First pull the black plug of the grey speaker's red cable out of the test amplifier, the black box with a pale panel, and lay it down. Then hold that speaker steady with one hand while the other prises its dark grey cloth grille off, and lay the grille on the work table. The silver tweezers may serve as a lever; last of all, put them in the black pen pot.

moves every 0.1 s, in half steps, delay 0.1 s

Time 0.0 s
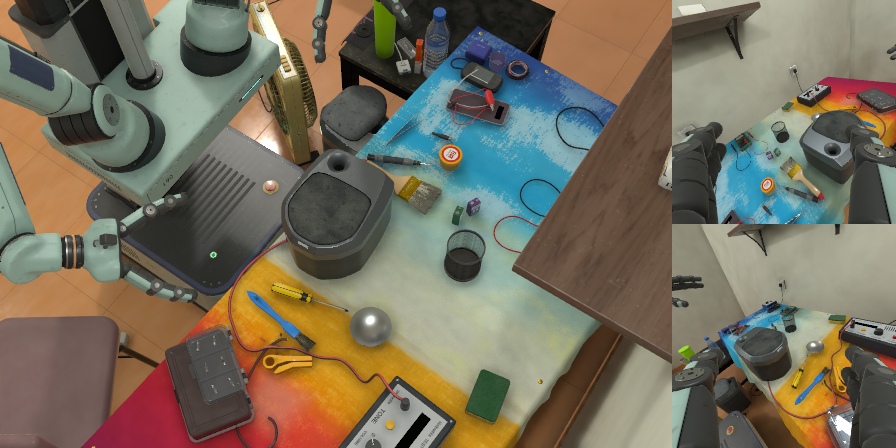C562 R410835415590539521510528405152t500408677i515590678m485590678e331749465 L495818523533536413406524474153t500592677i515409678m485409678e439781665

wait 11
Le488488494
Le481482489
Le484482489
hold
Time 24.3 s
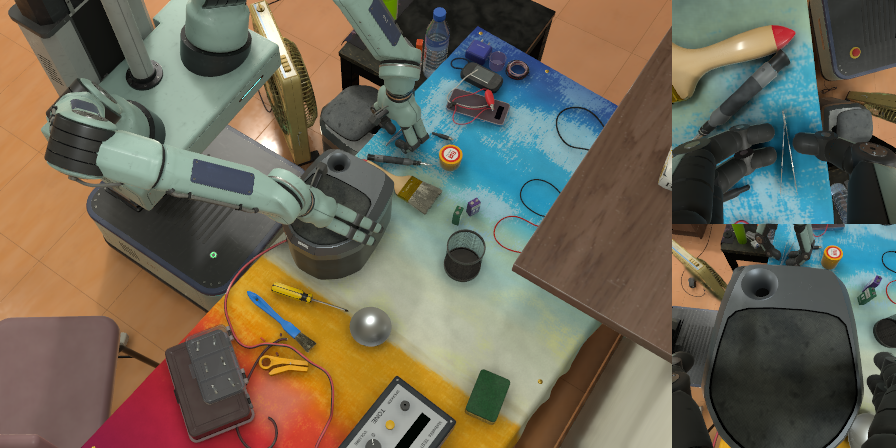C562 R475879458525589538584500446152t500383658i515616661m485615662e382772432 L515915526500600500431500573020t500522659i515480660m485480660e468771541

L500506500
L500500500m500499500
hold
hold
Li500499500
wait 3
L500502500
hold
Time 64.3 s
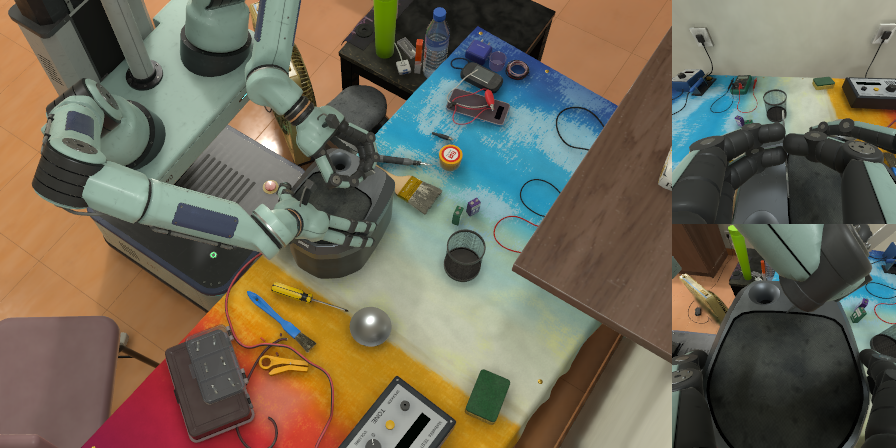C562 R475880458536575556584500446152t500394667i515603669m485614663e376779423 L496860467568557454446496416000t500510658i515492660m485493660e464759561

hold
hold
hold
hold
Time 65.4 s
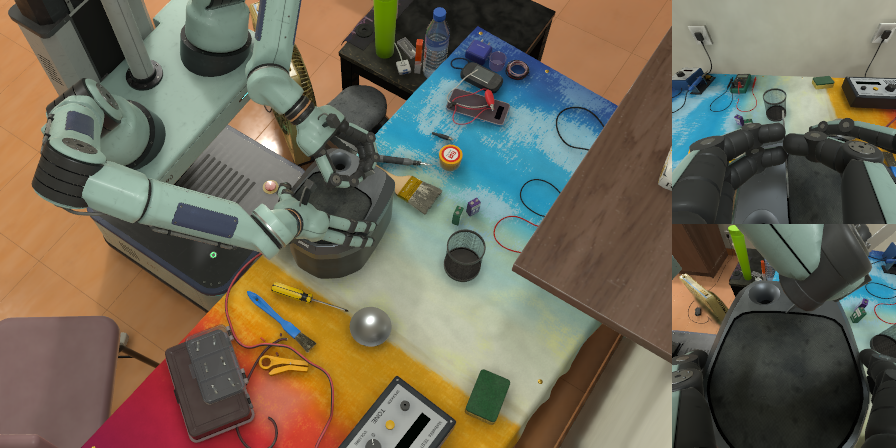C562 R475880458536575556584500446152t500394668i515603669m485614663e376779423 L496860467567558453446496416000t500510658i515493660m485492660e464759561

L496500501
hold
L497500502
L497500502
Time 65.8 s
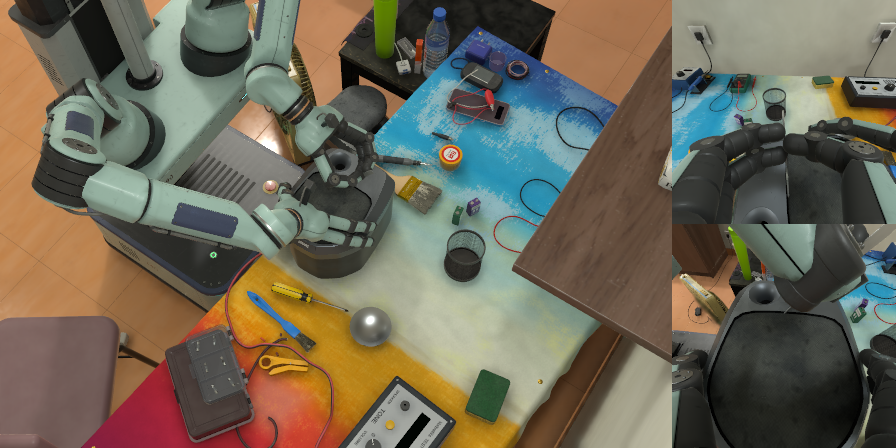C562 R475880458536575556584500446152t500394668i515603669m485614663e376779423 L495860467567558453446496416000t500510658i515492660m485493660e464758561

L497500502
L497498502
L497500502
L497500502
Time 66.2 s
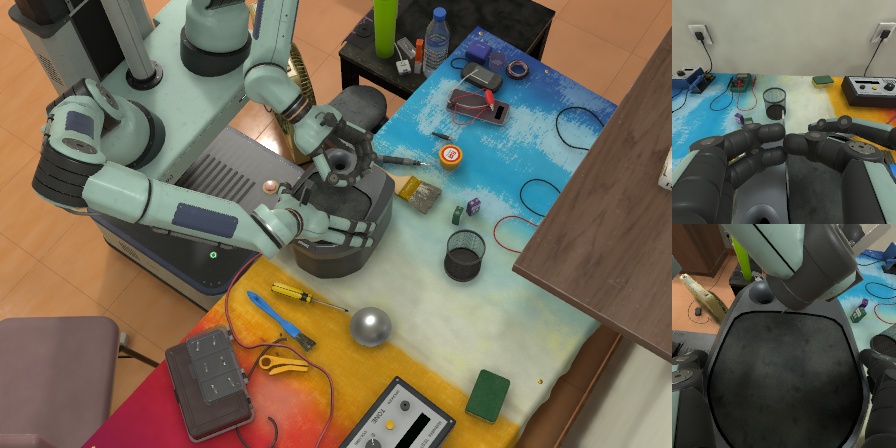C562 R475880458536575556584500446152t500394668i515603669m485614663e376779423 L494860468567558453446496416000t500510658i515493660m485493660e463758562

hold
L497500502
hold
L497500502t500478484m500521485
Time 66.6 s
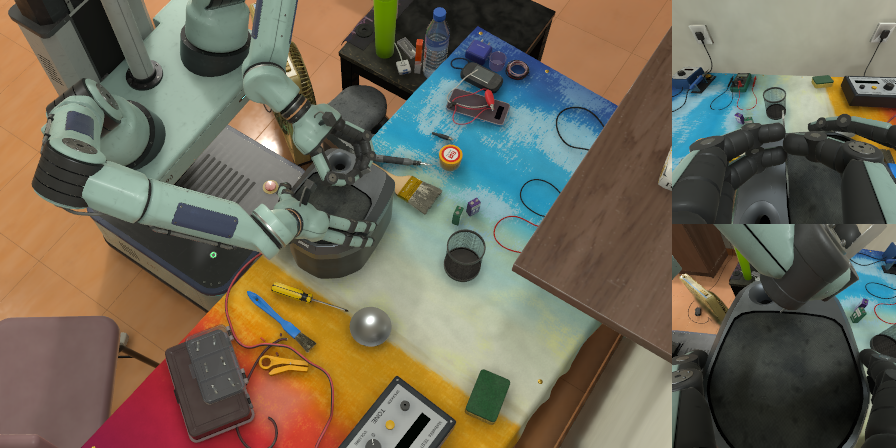C562 R475880458536575556584500446152t500394668i515603669m485614663e376779423 L494860468567558453446496416000t500510658i515493660m485493660e463758562

L497500502
hold
hold
hold
L500494500499504498500
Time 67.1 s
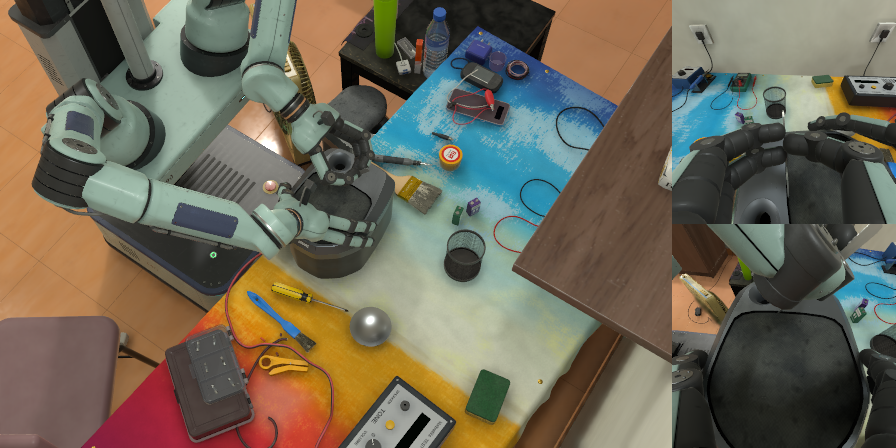C562 R475880458536575556584500446152t500394668i515603669m485614663e376779423 L493860468567558453446496416000t500510658i515493660m485493660e463758562

Rt500510505m500490506 L499490498499506498500
L497488500496512498500
L497490500492518499500
L497490500488526497500
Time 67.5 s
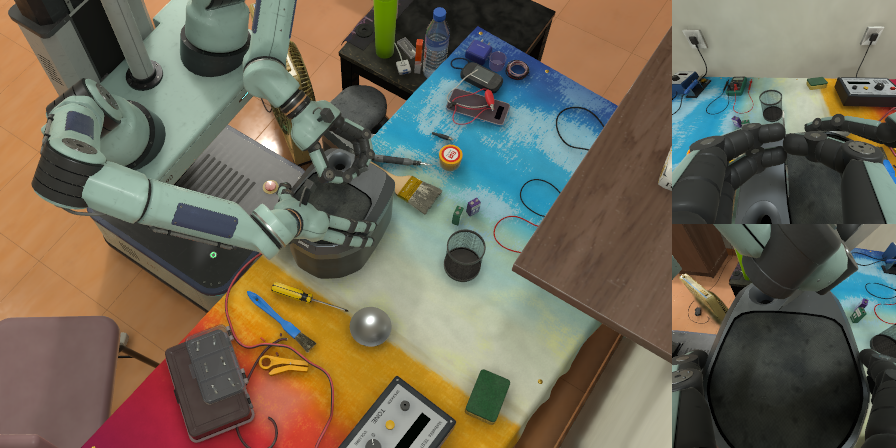C562 R475880458536574556584500446152t500394667i515603669m485614663e376779423 L493858468564555446439494421000t500510658i515493660m485493660e463757566

L494492499485532497500
L493496500485534497500
L493496500485534497500
L493496500486534495500
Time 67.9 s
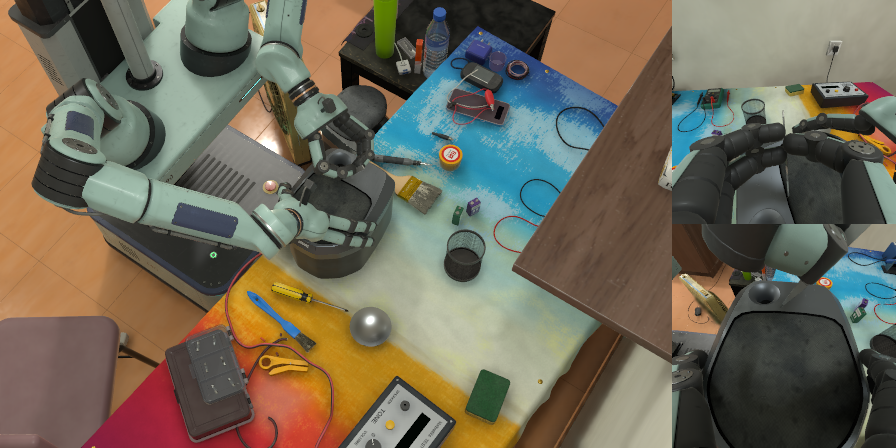C562 R475880458536575556584500446152t500394667i515603669m485614663e376779423 L491856467551547428422489438000t500510658i515493660m485493660e468758576

L494498502486534495500
L496496501485534497500
L496498501486532498500
L494498502486532498500
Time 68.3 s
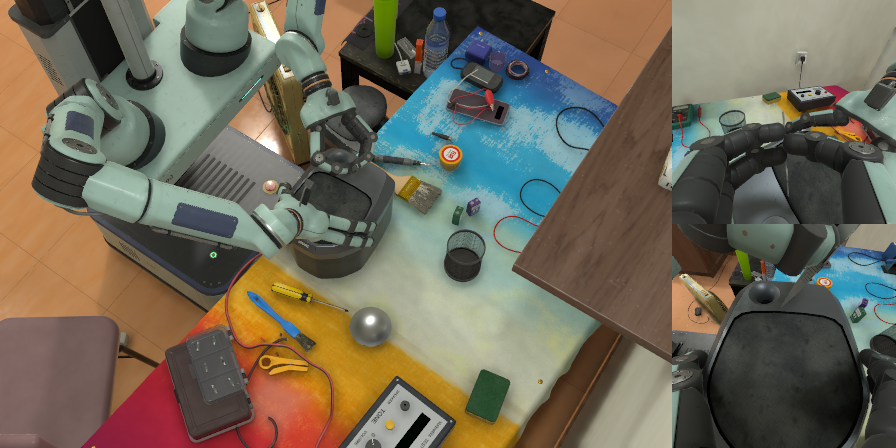C562 R475880458536575556584500446152t500394667i515603669m485614663e376779423 L489855467531537412409486462000t500510658i515493660m485493660e476762585

L494496502485532497500
L497496502485530497500
L498498504488530497500
L495500504488530497500e553558552
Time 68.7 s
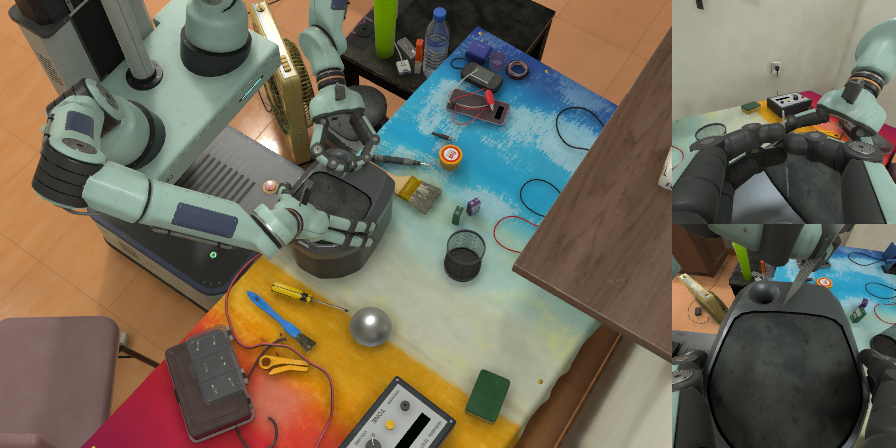C562 R475880458536575556584500446152t500394667i515603669m485614663e376779423 L487855468514529405403485481000t500510658i515493660m485493660e485770594

L496498505486530495500
L498498504486528498500
L498496504488528497500
L498498504488526497500
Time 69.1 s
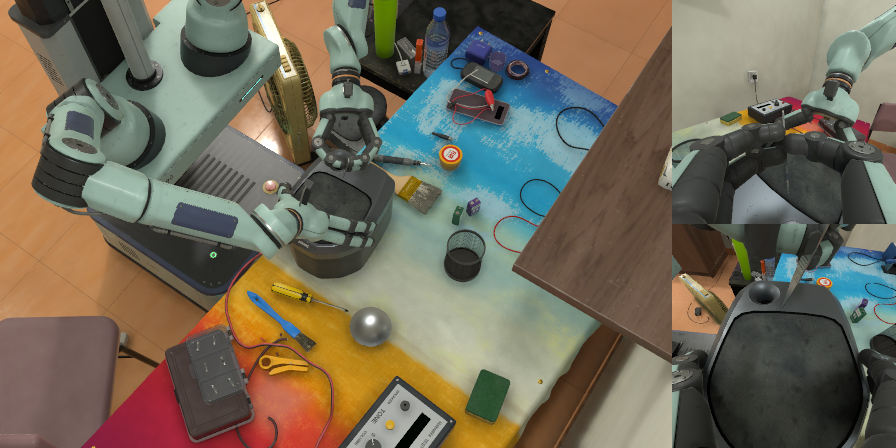C562 R475880458536575556584500446152t500394667i515603669m485614663e376779423 L486854468495521402401487502000t500510658i515493660m485493660e494782604

L499498506488526497500
L500498503488526497500e529548521
L501500504488526497500e520530503
L496500505488528497500
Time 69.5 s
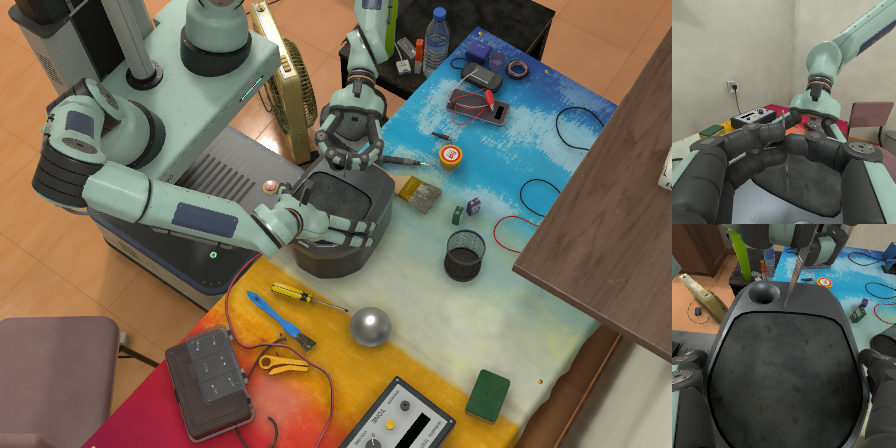C562 R475880458536575556584500446152t500394667i515603669m485614663e376779423 L486853469478513403403490521000t500511658i515493660m485493660e500792608

L496500505488530497500e515520483
L498502507486532495500
L496504508486534495500
L499506508488530497500
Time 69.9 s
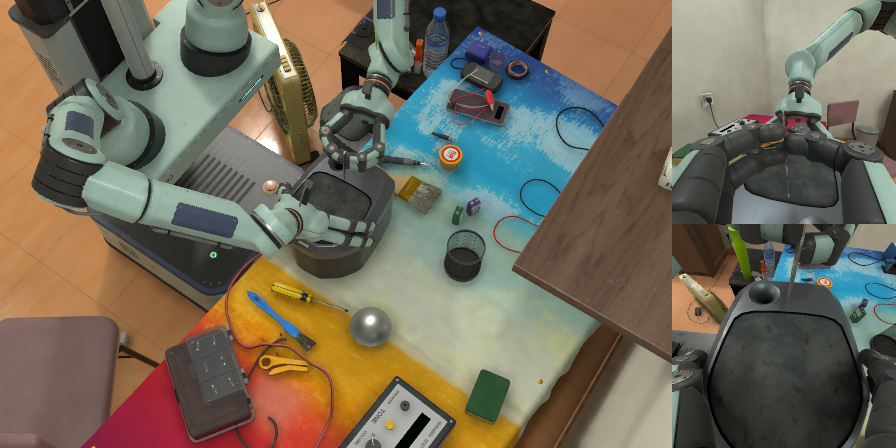C562 R475880458536575556584500446152t500394667i515603669m485614663e376779423 L485854471457505410410496542000t500511658i515493660m485493660e504797604

L499506506490524497500
L500506503493516498500
L500504503496510498500
L500504500497506500500
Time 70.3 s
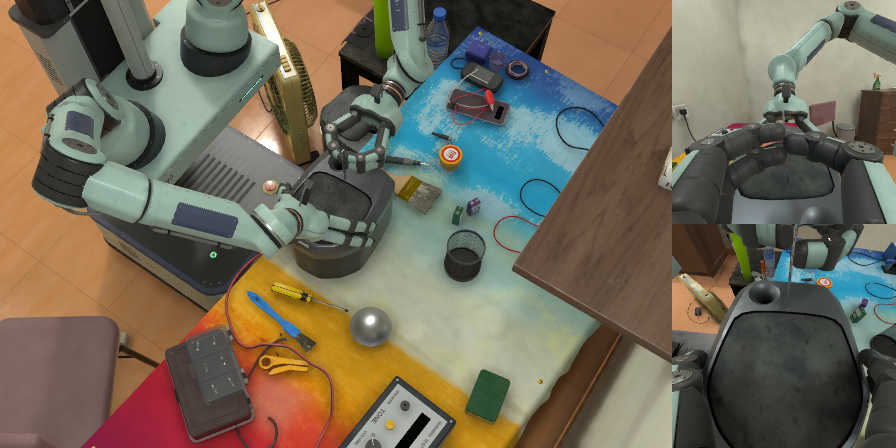C562 R475880458536575556584500446152t500394667i515603669m485614663e376779423 L485855472446501416416500554000t500511658i515493660m485493660e507802601

L500502500
hold
hold
hold
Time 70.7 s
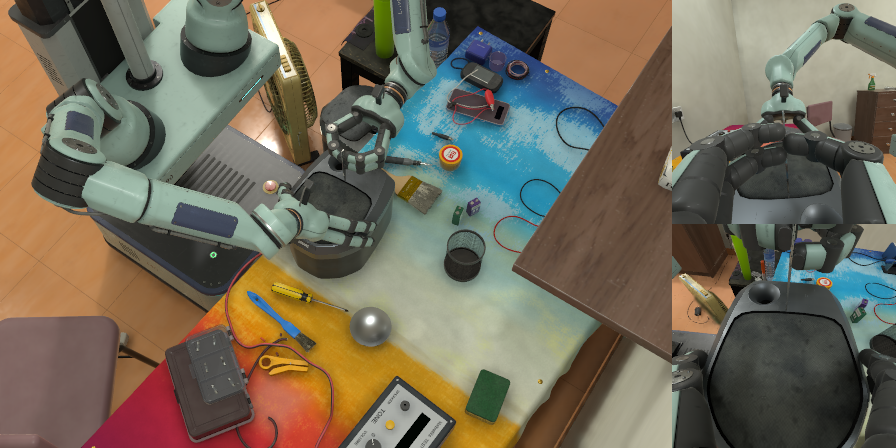C562 R475880458536575556584500446152t500394667i515603669m485614663e376779423 L484855472445500417417500555000t500511658i515493660m485493660e507803601

hold
L499502498
hold
L499502498
L499502498
L499504498
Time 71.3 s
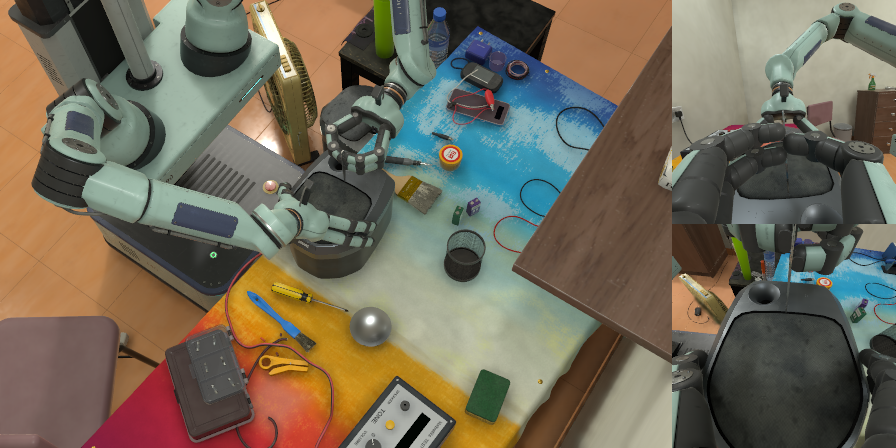C562 R475880458536575556584500446152t500394667i515603669m485614663e376779423 L484855472445500416416500555000t500511658i515493660m485493660e507803600

hold
L499502498
L500504500
L500506500
R500500500500500500500 L500500500
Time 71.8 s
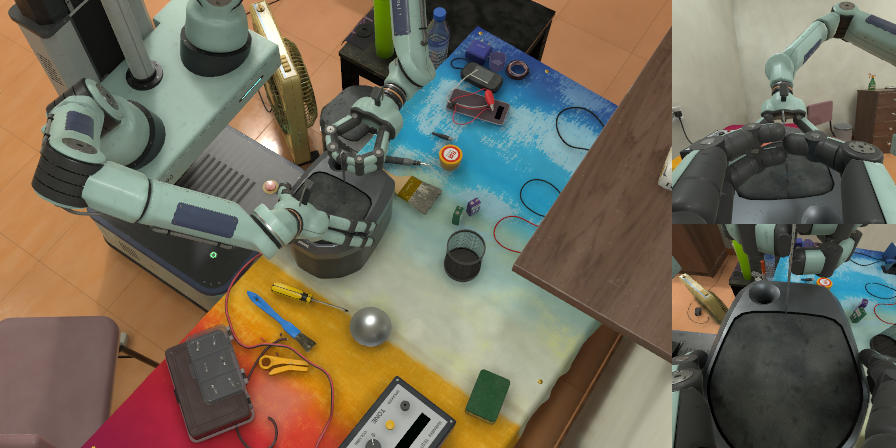C562 R475880458536575556584500446152t500394667i515603669m485614663e376779423 L484856472445500417417500555000t500510658i515493660m485493660e507803600

hold
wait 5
L502500499
hold
L503500500
